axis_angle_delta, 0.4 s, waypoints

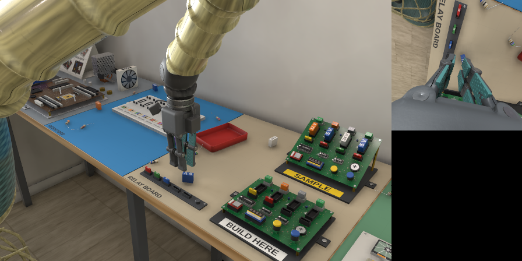R 522 -243 84, 0 -1 -100, 99 11 0, 18. Base. Camera 56 -838 556, 58 67 -46, 76 -65 0

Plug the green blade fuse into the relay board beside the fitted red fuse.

position: -3.3 8.0 -2.4; rotation: 0.99 0.12 0.03 0.6
base: 0.0 0.0 0.0
